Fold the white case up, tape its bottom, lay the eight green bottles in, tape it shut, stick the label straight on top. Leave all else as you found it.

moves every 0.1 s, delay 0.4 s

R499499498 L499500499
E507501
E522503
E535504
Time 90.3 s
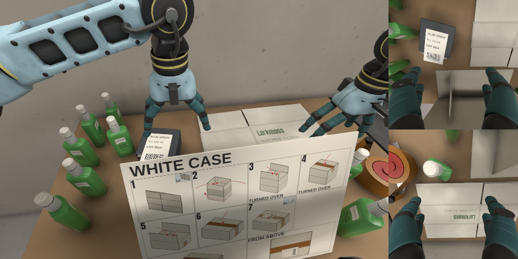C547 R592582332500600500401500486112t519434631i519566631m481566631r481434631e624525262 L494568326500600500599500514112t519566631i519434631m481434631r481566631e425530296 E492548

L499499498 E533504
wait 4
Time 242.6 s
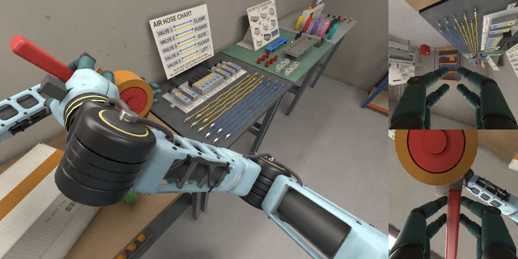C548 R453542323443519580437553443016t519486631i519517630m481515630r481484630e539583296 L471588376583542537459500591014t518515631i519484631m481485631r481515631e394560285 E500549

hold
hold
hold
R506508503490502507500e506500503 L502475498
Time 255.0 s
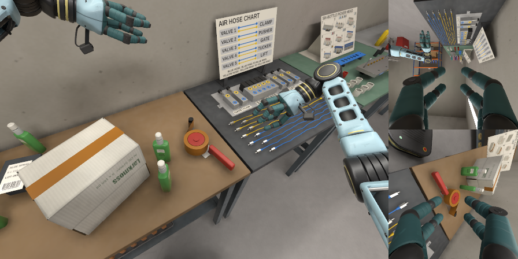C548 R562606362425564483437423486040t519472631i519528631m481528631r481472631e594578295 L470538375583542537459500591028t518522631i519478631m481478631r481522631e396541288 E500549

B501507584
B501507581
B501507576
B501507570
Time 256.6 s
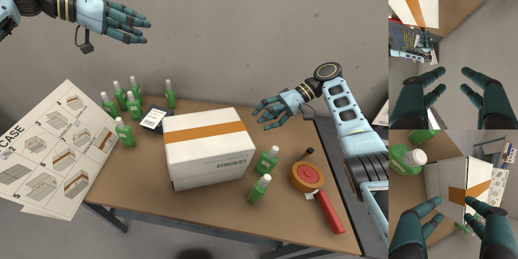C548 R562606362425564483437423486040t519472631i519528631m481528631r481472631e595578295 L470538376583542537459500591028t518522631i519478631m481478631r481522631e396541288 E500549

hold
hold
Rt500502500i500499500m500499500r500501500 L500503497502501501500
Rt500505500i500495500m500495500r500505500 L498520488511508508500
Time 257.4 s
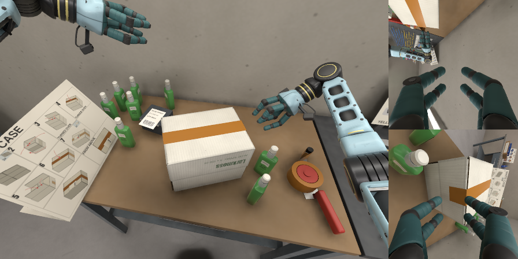C548 R562606362425564483437423486037t519474631i519527631m481527631r481473631e594578295 L470540375583543537461496592028t518522631i519478631m481478631r481522631e395542287 E500549

Rm500500501 L493567464533528520500
Ri500501501m500501501 L494566464533529519500
L494567464532530519500
L494566464532531518500
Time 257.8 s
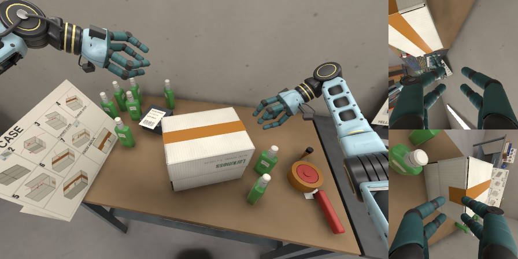C548 R562605362425564483437423486026t519479630i519521630m481521630r481479630e594578295 L468557366581549532488460591028t518522631i519478631m481478631r481522631e390547282 E500549

L493565464531532517500
L493563465531532516500e494509485
L494558468529531515500
L496540478520522510500
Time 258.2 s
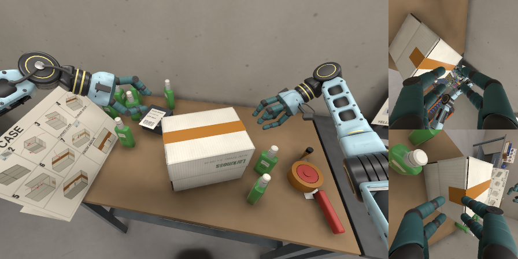C548 R561605362425564483437423486028t519478631i519522631m481522631r481478631e594578295 L466584352578557524533428561028t518522631i519478631m481478631r481522631e384556272 E500549

L498520488510512506500
L500505496503504502500
hold
hold
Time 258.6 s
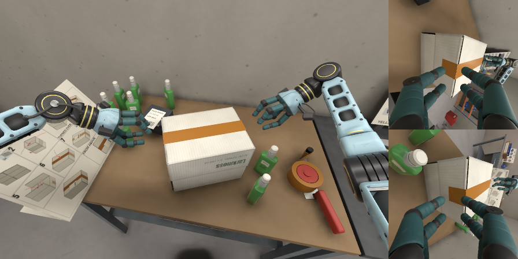C548 R561605362425564483437423486028t519478631i519522631m481522631r481478631e594578295 L464604341575563518561423518028t518522631i519478631m481478631r481522631e382559267 E500549

R484521495 L515521502
R470539492 L528539504
R467539492 L531539505
R477521494 L523522504
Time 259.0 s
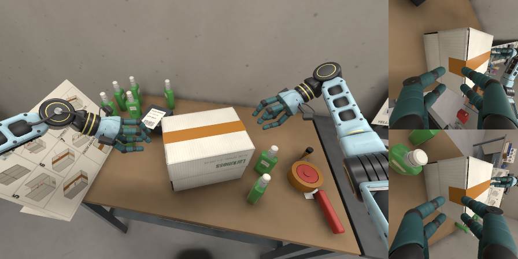C548 R561606362425564483437423486028t519478631i519522631m481522631r481478631e594578295 L463605340575564517563423514028t518522631i519478631m481478631r481522631e382559267 E500549

R489505496 L512506502
R495497496 L505498499
R497490497500500503500i500503501m500503501 L504489498501500497500r500503501
R498480498499500506500i500505501m500505501 L503479499502500494500t500504501r500504501
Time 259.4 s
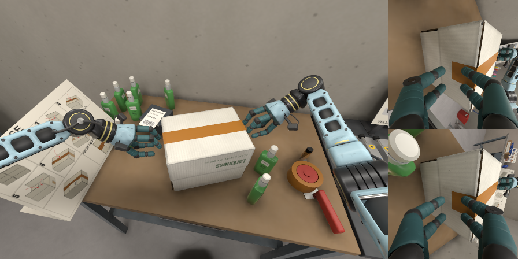C548 R552617360425564483437423486028t519478631i519522631m481521631r481478631e592585292 L472617342575564516563423514027t518522631i519478631m481478631r481521631e386565273 E500549

R498470499498500510500i500507501m500507501 L503470500502500490500r500506501
R497464498497500513500m500508502 L503465500503500487500t500506502
R496460498497500517500i500509502m500509502 L503460499504500483500r500507501
R496457497496500520500i500509502m500509502 L504457499505500480500t500507502r500507502
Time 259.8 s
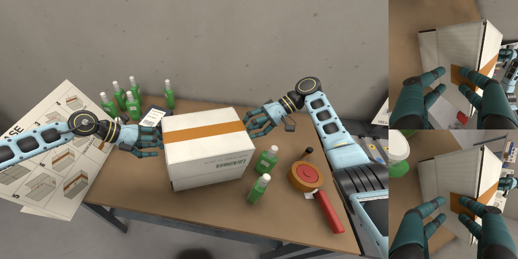C548 R551615360424563483438422487023t519478631i519517630m481517630r481478631e592585292 L473615342576563517562422514024t518519630i519478631m481478631r481518630e386565273 E500549

R495456497496500521500i500510503m500510503e499492506 L505456499505500479500r500508502
R495456498495500521500i500511503m500511503e500491506 L506456500504501479500t500508502r500508502
R494455498496499521500m500511503e498492505 L506456500504501479500t500509502r500509502
R494455497496499522500i500512503m500512503 L507455500505501478500
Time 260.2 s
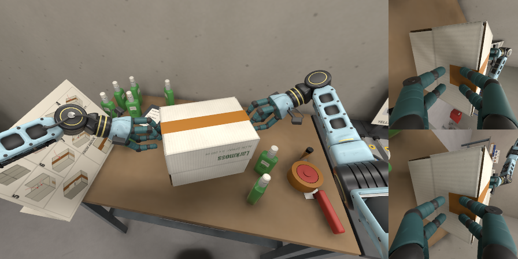C548 R551601360414547481454412490024t519478631i519518630m481518630r481478631e592583294 L473601342586547520546412510025t518519630i519478631m481478631r481519630e384564268 E500549

R492454497496500522500 L508455500505500478500t500509502r500509502
R492457497494500520500i500511502m500511502 L508457500503500479500
R492467497485501514500i500510502m500510502 L508466499492500481500r500507502
R492478497474501506500i500508502 L508477499479499483500e503502506
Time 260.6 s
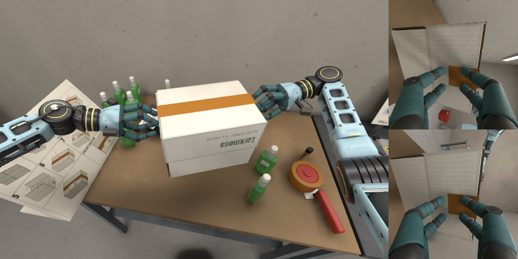C548 R551585360405523479477403495026t519478631i519520630m481520630r481478631e592581295 L474585343595524521523403505027t518521631i519478631m481478631r481521630e382565265 E500549

R493489497461501498500m500506502 L507489499463499485500t500498500i500504499m500504499r500498500
R494494498451500492500i500503502m500503501 L506495499452500487500t500492498i500509497m500509497r500490497
R495497497443499488500t500501500i500502500m500501500r500502500 L506498499443501487500t500489497i500514496m500514496r500485496
R495498498438499486500t500504499i500492498m500492498r500506499 L506499498437501487500t500491498
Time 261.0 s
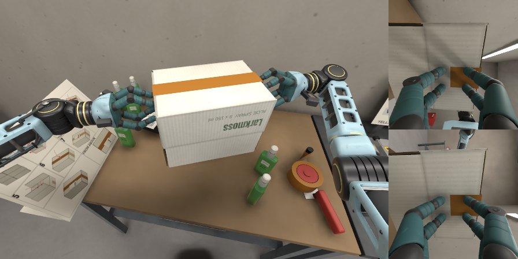C548 R550573359402502479496401511033t519478631i519527631m481527632r481478631e590581296 L475573343598502522500401512032t518526632i519478631m481478631r481526631e383566264 E500549

R495498498435500486500t500507498i500486496m500486496r500511497e505496499 L505499498434501487500t500497500i500503499m500503499r500494499
R495498498434501486500i500486496m500487496r500510497 L505499498434501487500t500503502i500496501m500496501r500501501
R496498498433501486500t500502500i500493498m500493498r500504499 L505499498433501486500t500506503i500493502m500493502r500505503
R497499498432501486500t500497501i500499500m500499500r500498501 L505499498432501485500t500506503i500493502m500493502r500507503
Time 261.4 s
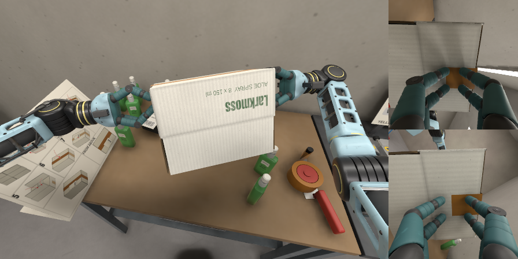C548 R549572359402500478485427567032t519479631i519528632m481527632r481480630e591581296 L475572343597499522484427567008t518514628i519490628m481489628r481513627e382564265 E500549

R496499498432501486500t500495502i500502501m500502501r500494502 L505498498432501485500t500505503i500494502r500507503
R496499498433501486500t500495502i500503501m500503501 L505498499433501485500t500504501m500496501r500506502e502492508
R496499498434500486500t500495502i500504501m500503501r500494502 L505498499434501485500t500503501i500497501m500497501r500506502e502492508
R496499498434500486500m500503501r500494502 L505498499435501485500m500497501e502492508
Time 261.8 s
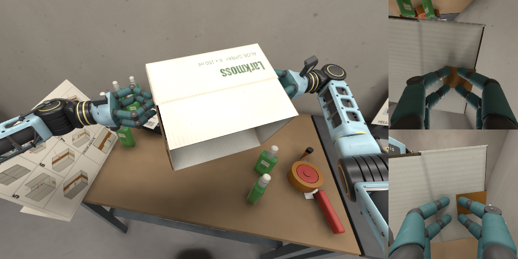C548 R549572359402500478478500598014t519486628i519516629m481516629r481489627e593579295 L475572343597500523477500597015t518516629i519485629m481485629r481513628e382561265 E500549

R496499498437500486500i500503501m500503501r500495502 L505498498437501485500t500501501i500498501
R495499498441500486500 L505498498441501486500r500503501
R495499498450500488500t500498501r500496502 L505498498449501488500
R495499498459500490500e504495498 L505498499459501490500i500499500m500499500
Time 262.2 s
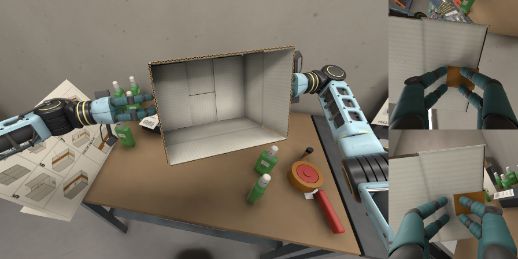C548 R549572359402499478484572567022t518482629i519519630m481519630r481484629e594578295 L475572343597501523484572567024t518521630i519481630m481481630r481518630e382558266 E500549

R496499498474501494500 L505497499475501493500r500502501
Rr500497501 L505498499488501496500
Rt500499501r500498501
R495500497500500499500 L505498499
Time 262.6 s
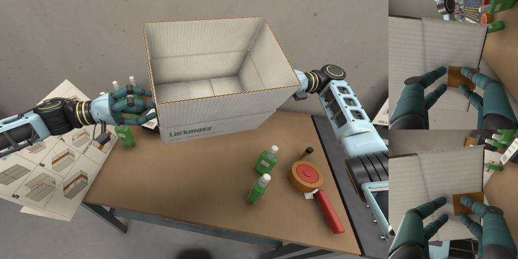C548 R549572359402499478497599511024t518480630i519521630m481519630r481482629e596577295 L475572343598501522496599511026t518522631i519480631m481480631r481519630e382556267 E500549

hold
Rr500498501 B501500500
Ri500501500r500497501 B507499497
B517498493
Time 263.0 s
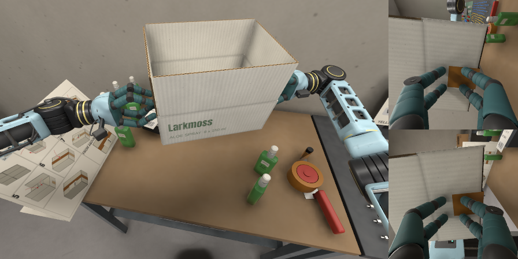C548 R549572359402499479499600500025t518480630i519521631m481519630r481482629e597577294 L475572343598501521499600500027t518522631i519479631m481480631r481519630e382556267 E500549

Rm500503501 B530496488
Ri500501500 B540495484
R497502504 B546494482
Rm500502501 B546495482
B543495483
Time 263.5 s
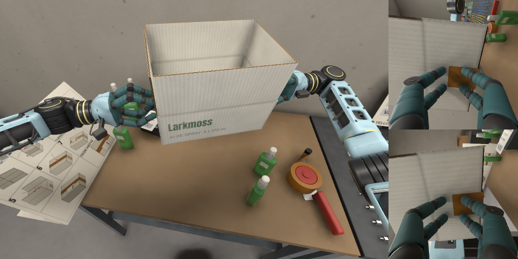C548 R549571360402499479499600500026t518480630i519521631m481519630r481482629e597577297 L475572344598501521499600500027t518522631i519479631m481480631r481520630e382556270 E500549

Ri500499500r500498501 B535496486
B524497490
B511499495
hold
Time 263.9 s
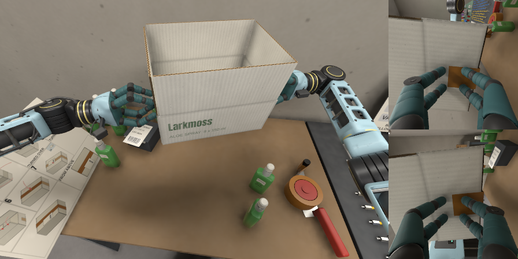C548 R549572359402499479499600499026t518480630i519522631m481519630r481482629e596577292 L475573343598501521499600499027t518522631i519479631m481480631r481520630e381556263 E500549

hold
Rt500499501i500501501
Rm500503501r500497502
Ri500501500
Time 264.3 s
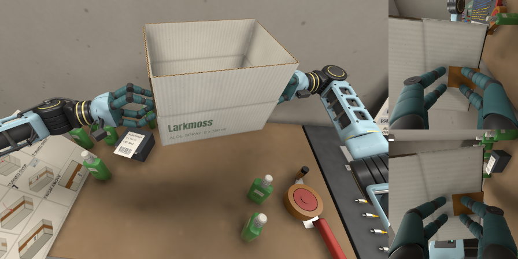C548 R549572359402499479499600500025t518480630i519521631m481519630r481482629e597577293 L475572342598501521499600500027t518522631i519479631m481480631r481520630e381556265 E500549

hold
Rr500497501
hold
hold
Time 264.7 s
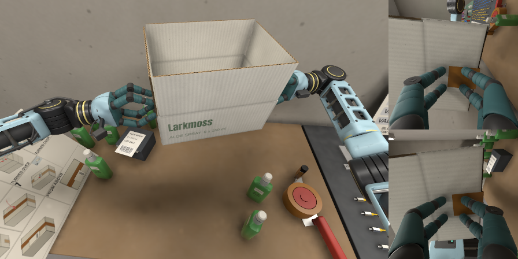C548 R550572360402499479499600500026t518480630i519521631m481520630r481482630e597577294 L475572343598501521499600500027t518522631i519479631m481480631r481520630e382556267 E500549

hold
hold
R502517497502502491500 L508516506499503507500
R509535496503505483500 L511534511497505515500
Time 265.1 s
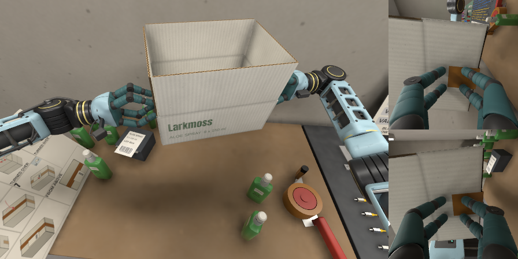C548 R550572359402499479499600500027t518480631i519522631m481520630r481482630e597577295 L475572343598501521499600500027t518522631i519479631m481480631r481520630e382556267 E500549

R516550495504507476500 L515548516496507522500
R518553496504508474500t500498501 L516552519496508524500t500501500i500496501m500495502r500501500
R518553496504508474500 L516553519497508526500i500494502m500493502
R517553495503508474500 L515554519498508526500i500493502m500491503r500501500
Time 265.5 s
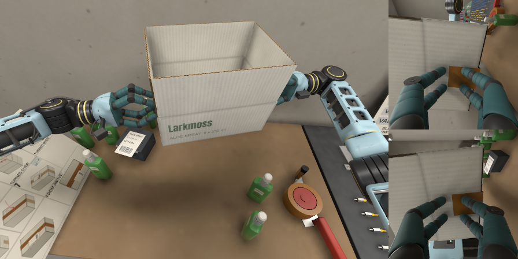C548 R551577359402507481507600501026t518481630i519522631m481522631r481482630e599577293 L476577345598508519492600499024t518521631i519481630m481482629r481521631e383556270 E500549

R516553494502507474500 L515553519498508527500i500492502m500490503
R516553494502507473500 L515553519499508527500i500491503m500489503
R516553495501508473500 L516552520500508527500i500491503m500488503
R515553495500508473500e512498487 L517553520500508527500i500491503m500488503
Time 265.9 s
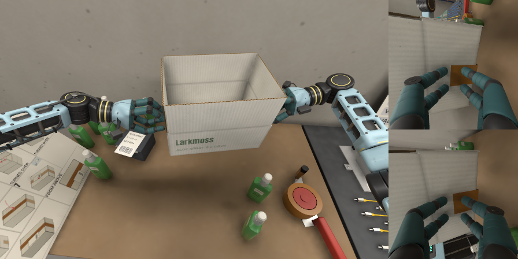C548 R558596359407536492535593503024t518482630i519522631m481522631r481483629e605579286 L480596351593535509465594497024t518522631i519482629m481484629r481522631e390556282 E500549

R515553495500508474500 L518552520501508527500m500488503
R513551495499507475500 L518551518502507526500i500491502
R508547496500505482500 L514547512502505519500m500488502
R502541497 L508541505
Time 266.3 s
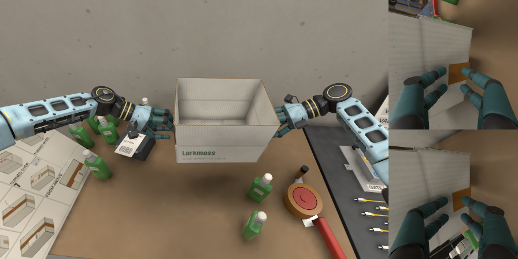C548 R564615358422562500562578499023t518483630i519522631m481522631r481484629e611580280 L484615358579562499438579501027t518522631i519480631m481481630r481522631e404555296 E500549

R498533498 L504534500
R496527498 L502527499
R496520498500500499500 L502519498m500488502
R496514499 L502513498
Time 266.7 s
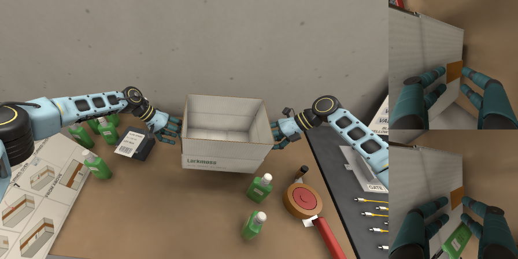C548 R569633357438578505578562494023t518483630i519522631m481522631r481484629e611581278 L487633363562578494422562506028t518522631i519478631m481479631r481522631e419558304 E500549

R497508499 L503508498
R499505499 L502504499i500492501
R506502499 L495501499
R514500498 L487499500
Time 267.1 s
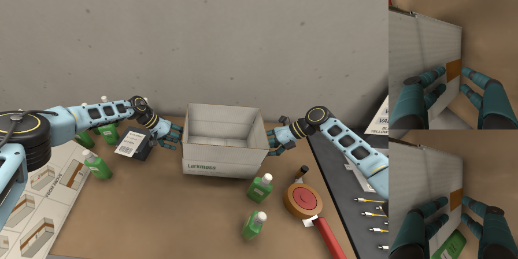C548 R569640356438578505578562494023t518483630i519522631m481522631r481483629e610583278 L487641363561579495422562506028t518522631i519478631m481479631r481522631e423563304 E500549

R523493497 L477493501e491493498
R527486496t500498500r500498501 L472486501i500503499m500500499
R520486497 L478486500i500506499m500507498
Li500506499m500509498
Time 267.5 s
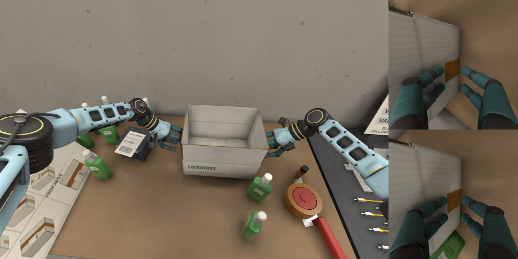C548 R571642356438579505578562494027t518480631i519522631m481522631r481480630e609583278 L486642363562579495422562506034t518522631i519472632m481471633r481522631e422564304 E500549

R502496499
hold
hold
Li500501500
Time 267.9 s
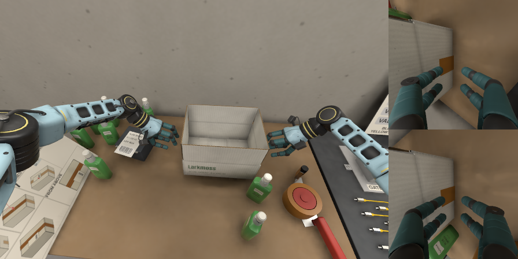C548 R578638356439579505579562494029t518478631i519522631m481522631r481478631e612581277 L478638364561579495422562507031t518522631i519476631m481474631r481522631e418560303 E500549

hold
L499499498
L498499498
R499499499
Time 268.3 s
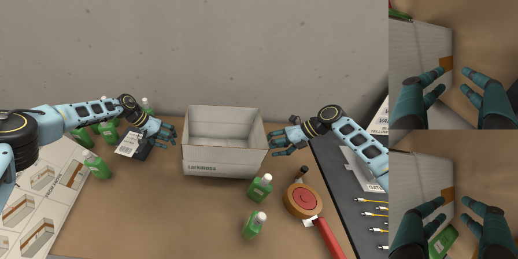C548 R578638356439579505579562494029t518478631i519522631m481522631r481478631e612581277 L478638364561579495421562506029t518522631i519477631m481477631r481522631e418560303 E500549

hold
hold
R504477498t500494500i500506500m500506500r500494500 L495477499
R508459498t500492500i500508500m500508500r500492500 L491459499
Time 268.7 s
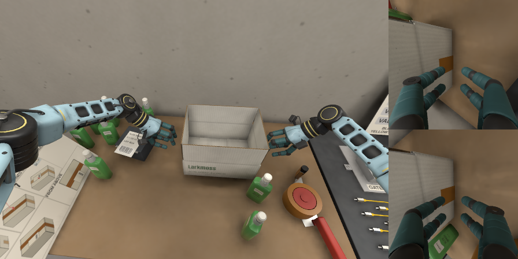C548 R578638356439579505579562494029t518478631i519522631m481522631r481478631e612581277 L478638364561579495421562506028t518522631i519478631m481477631r481522631e418560303 E500549

R508459498 L491459499
hold
R500493498
hold
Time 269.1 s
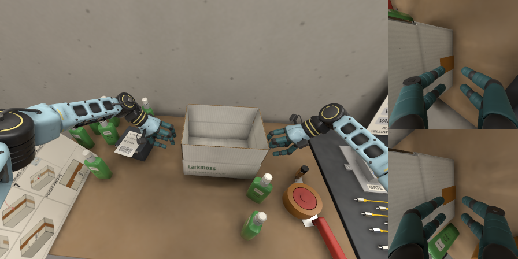C548 R579632356439579505579561494038t518473631i519527631m481526631r481474631e613579276 L477632364561579495421561506028t518522631i519478631m481477631r481522631e415556302 E500549

hold
L499499499
hold
hold
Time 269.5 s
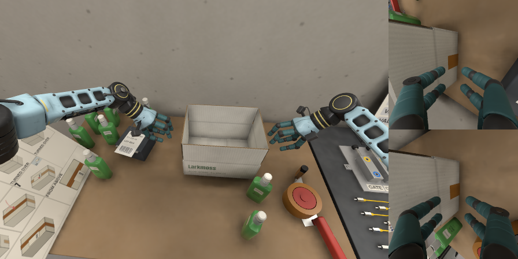C548 R580627356439579505579561494044t518470631i519530631m481530631r481470631e615577276 L476627364561579495421562506028t518522631i519478631m481477631r481522631e413554302 E500549

L499498499
R500499499
hold
hold
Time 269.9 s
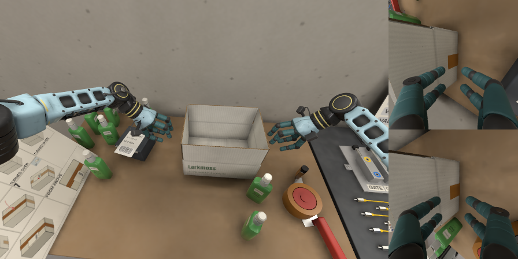C548 R580627356439579505579562494044t518470631i519530631m481530631r481470631e615577276 L475627364561579495421562506028t518522631i519478631m481477631r481522631e413553302 E500549

hold
hold
R499495499e500494502 L499496498e502497501
R499489499e500487502 L499489499e502490501
R499479499e500480502 L499479499e501482501
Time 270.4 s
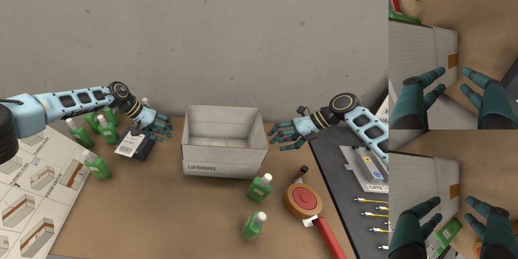C548 R581627356439579505579562494044t518470631i519530631m481530631r481470631e615577276 L475627364561579495421562506028t518522631i519478631m481477631r481522631e413553302 E500549

R499471498e499477501 L500471498e501477500
R500469498e499475502 L500470498e501475500
R500472498e498475502 L500472498e502476501
R499473499e498475502 L499473498e502475501
R499474499e498475502 L499474499e502476501
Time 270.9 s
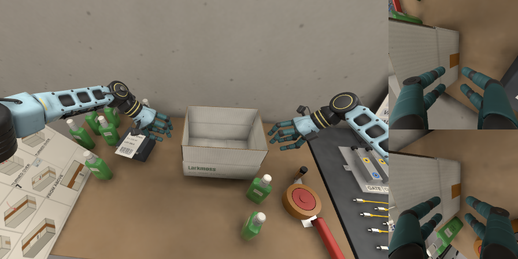C548 R580626356439579505579562494044t518470631i519530631m481530631r481470631e615575276 L475626364561579495421562506028t518522631i519478631m481477631r481522631e413551301 E500549

R499475499e498475502 L499475499e502476501
R499475498e498475502 L499475499e503477501
R499474498e498474502 L499474498e502475501
R499473499e498474502 L499474498e502475501
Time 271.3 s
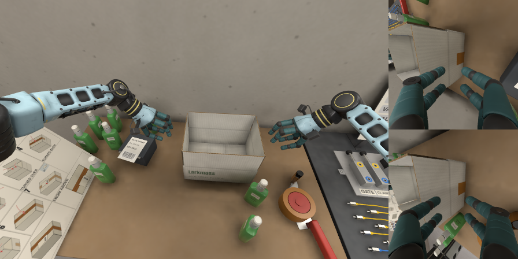C548 R581625356439579505579562494044t518470631i519530631m481530631r481470631e616576276 L475625364561579495421562506028t518522631i519478631m481477631r481522631e413552302 E500549

R499477499e497476503 L499478498e503478501
R499484499e497482503 L500485499e504484502
hold
hold
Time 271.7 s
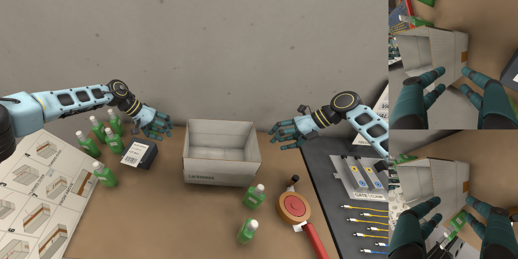C548 R580625355439579505579562494044t518470631i519530631m481530631r481470631e616575276 L475625364561579495421562506028t518522631i519478631m481477631r481522631e413551301 E500549

hold
hold
R500499498
hold
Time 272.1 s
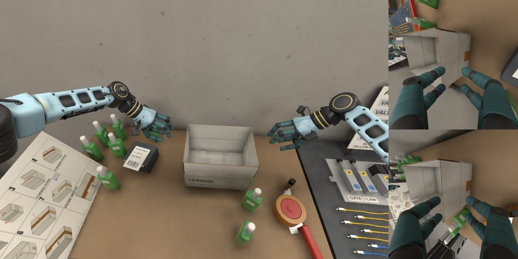C548 R580626356439579505579562494044t518470631i519530631m481530631r481470631e615577276 L475627364561579495421562506028t518522631i519478631m481477631r481522631e413553302 E500549

R498499495506494498500 L499499498
R494500490515484494500
R490499484523474490500
R488498480527468488500
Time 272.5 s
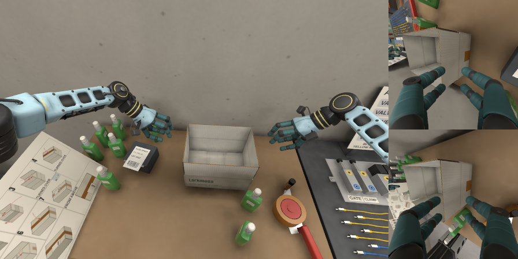C548 R581626355439579505579562494044t518470631i519530631m481530631r481470631e615576276 L475626364561579495421562506028t518522631i519478631m481477631r481522631e413553302 E500549

R487496478528465487500
R486495477527464487500
R486494477525464486500
R485493477524464486500
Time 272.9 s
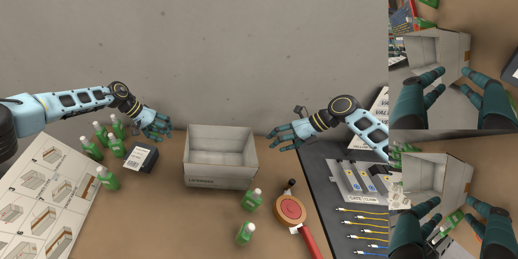C548 R579627352444582508582554520044t518470631i519530631m481530631r481470631e618576272 L475626364561579495421562506028t518522631i519478631m481477631r481522631e413553301 E500549

R485492477523463485500
R485492476522462484500
R485492476520462484500
R486493476519462483500
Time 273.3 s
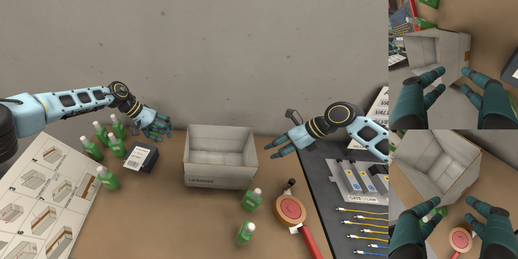C548 R574625345453588513569527567044t518470631i519530631m481530631r481470631e623573265 L475626364561579495422562506028t518522631i519478631m481477631r481522631e413553302 E500549

R486494476518462483500
R486495477517461482500
R486497478515461481500
R487499479514461481500
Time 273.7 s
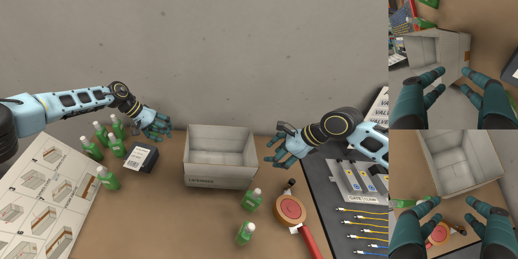C548 R569623337465592519529491595044t518470631i519530631m481530631r481470631e626567259 L475626364561579495422562506028t518522631i519478631m481477631r481522631e413553302 E500549

R487502480513461480500
R488505480512461480500
R488508481511461479500
R489511483509461479500
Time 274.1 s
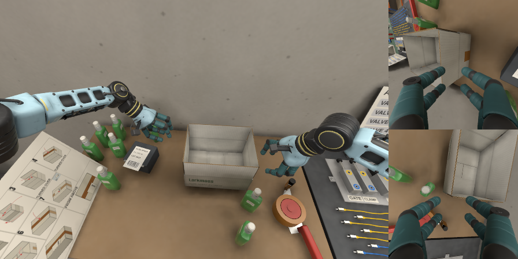C548 R565622329476594524479471593044t518470631i519530631m481530631r481470631e628565258 L475626364561579495421562506028t518522631i519478631m481477631r481522631e413553302 E500549

R490515485508460478500
R492519487507460477500e493513510
R492524488506460477500
R494528490504461476500
